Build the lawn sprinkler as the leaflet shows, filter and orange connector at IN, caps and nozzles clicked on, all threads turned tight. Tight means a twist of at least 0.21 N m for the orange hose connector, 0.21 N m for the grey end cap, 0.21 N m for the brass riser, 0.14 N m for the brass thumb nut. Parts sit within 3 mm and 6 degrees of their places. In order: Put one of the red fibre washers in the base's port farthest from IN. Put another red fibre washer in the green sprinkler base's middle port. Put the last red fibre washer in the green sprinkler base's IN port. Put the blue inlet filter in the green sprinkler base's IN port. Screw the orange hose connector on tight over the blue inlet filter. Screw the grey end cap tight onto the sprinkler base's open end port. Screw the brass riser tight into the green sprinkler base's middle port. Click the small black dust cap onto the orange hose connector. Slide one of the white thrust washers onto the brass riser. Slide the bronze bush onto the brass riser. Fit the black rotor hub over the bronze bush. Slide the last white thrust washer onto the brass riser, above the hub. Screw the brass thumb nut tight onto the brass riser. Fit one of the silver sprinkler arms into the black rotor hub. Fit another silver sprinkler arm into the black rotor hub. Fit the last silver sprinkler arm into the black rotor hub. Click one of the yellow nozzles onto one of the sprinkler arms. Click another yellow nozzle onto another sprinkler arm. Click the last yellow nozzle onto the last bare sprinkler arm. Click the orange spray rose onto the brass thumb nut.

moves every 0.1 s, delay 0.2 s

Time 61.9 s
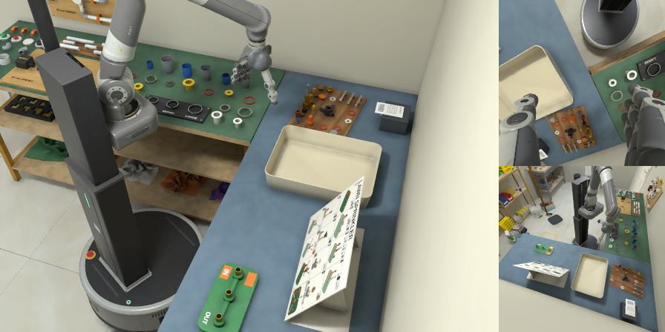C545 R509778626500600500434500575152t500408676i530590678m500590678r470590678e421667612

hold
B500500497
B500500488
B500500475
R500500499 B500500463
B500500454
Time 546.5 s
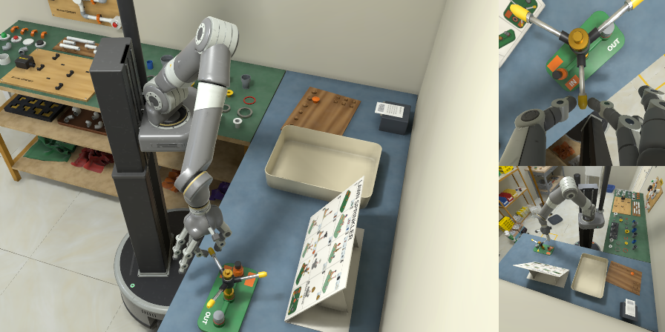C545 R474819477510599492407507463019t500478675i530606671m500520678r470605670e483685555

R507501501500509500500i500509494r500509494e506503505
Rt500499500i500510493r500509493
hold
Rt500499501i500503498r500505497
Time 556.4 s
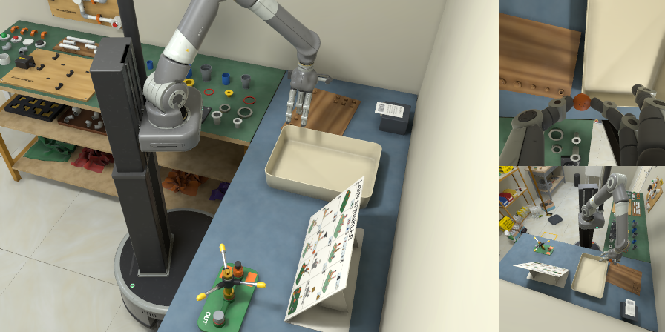C545 R553809637499600497469497405029t500473676i530596676m500525678r470594676e478680631

R480489443
R480489443
R480489443
R480490442
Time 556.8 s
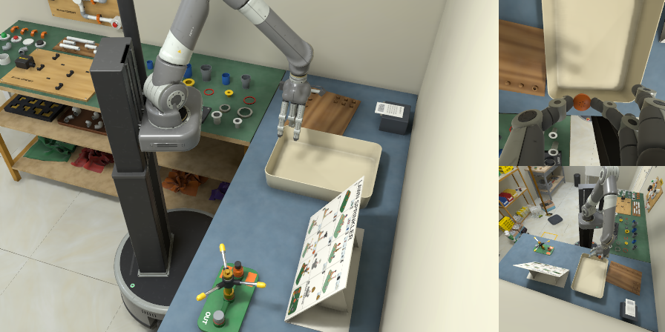C545 R544804611499600497469497405029t500473676i530596676m500525678r470594676e471672618

R480491442
R480491443
R480491443
R481492443
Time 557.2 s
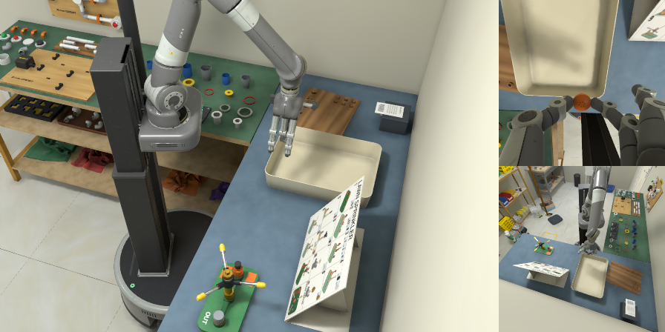C545 R535800586499600497469497405029t500473676i530596676m500525678r470594676e463666607

R480493442
R480493442
R480494443
R480494443
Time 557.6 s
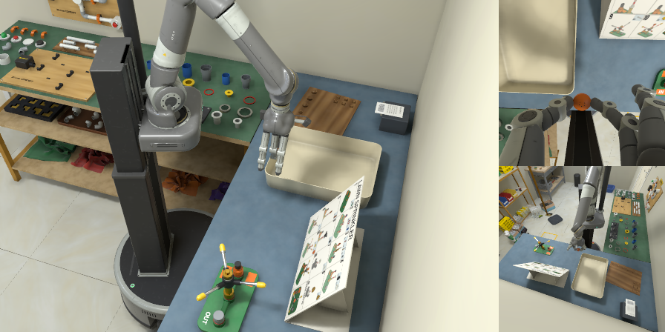C545 R526796561499600497469497405028t500473676i530596676m500525678r470594676e459664598

R480495442
R480495442
R480496442
R480497442
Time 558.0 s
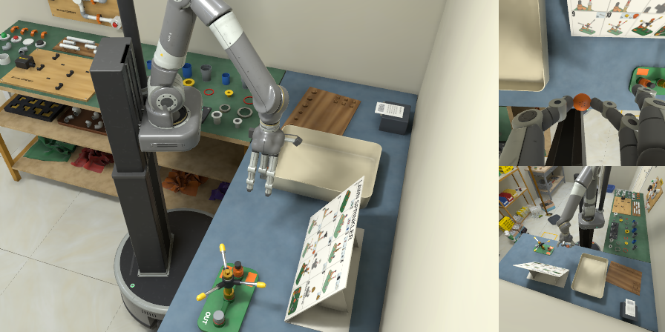C545 R516794535499600497469497405028t500473676i530596676m500525678r470594676e460664592

R480498442
R480498442
R480499442
R480501442
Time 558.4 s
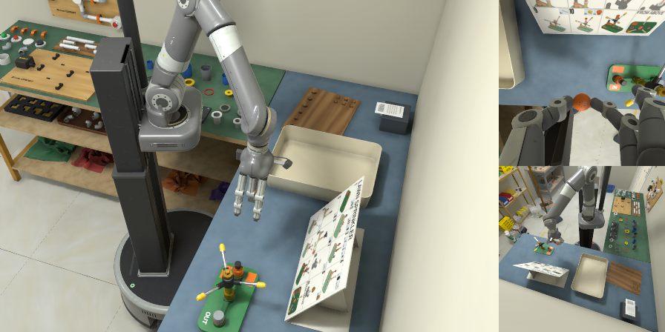C545 R507793509499600497469497405028t500473676i530596676m500525678r470594676e467667584

R479502442
R479503443
R480506443
R480510444499500500500
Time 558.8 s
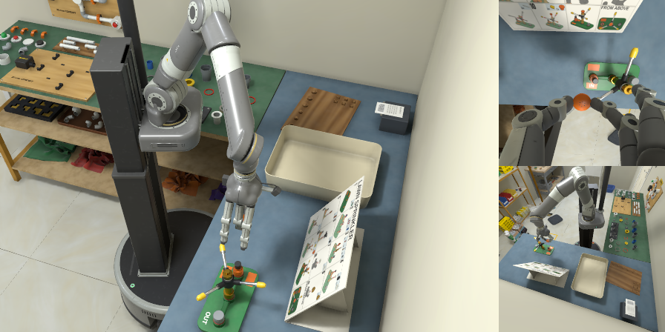C545 R497793484498600497469497405028t500473676i530596676m500525678r470594676e475674570

R481517447
R483522454
R490521471
R496517487
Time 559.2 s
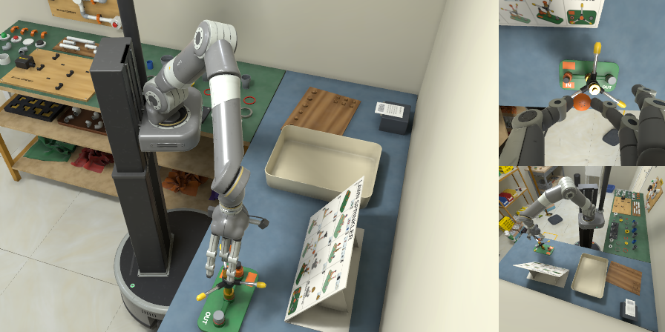C545 R488799460498600498469497405028t500473676i530596676m500525678r470594676e480684552

R500509497
hold
hold
hold
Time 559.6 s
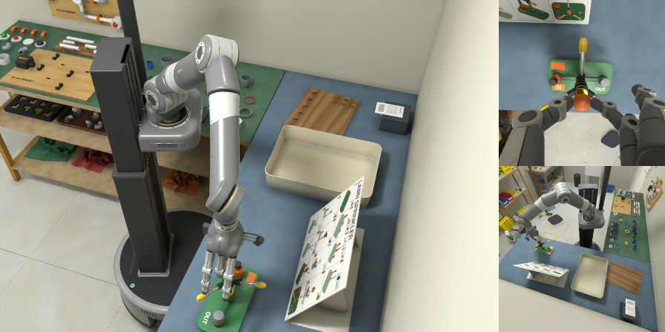C545 R486805454498600497469497405028t500473676i530596676m500525678r470594676e481691543

hold
hold
R500499501
hold
hold
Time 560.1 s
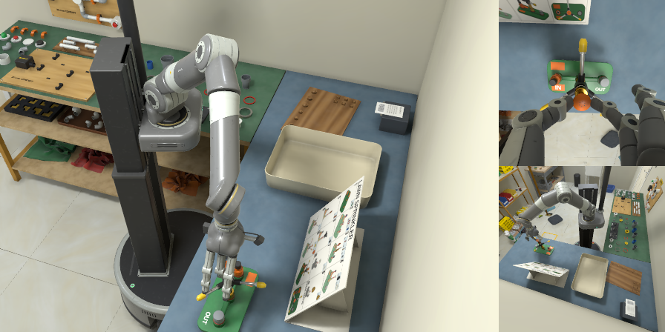C545 R487805454498600496469496405028t500473676i530596676m500525678r470594676e481690544

hold
R499503500
R499506499
R499508499501500500500
R500508500
